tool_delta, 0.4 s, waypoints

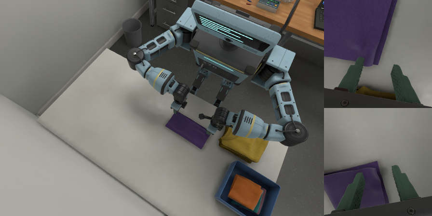R 106 1049 472, 0 100 0, 57 0 82, 47. L 297 1049 339, 1 100 1, 55 -1 84, 47. Base. Camera 1898, 1 91 41, 100 -1 0

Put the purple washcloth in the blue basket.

R512506446500500488503 L507508446500500488503 B500500500
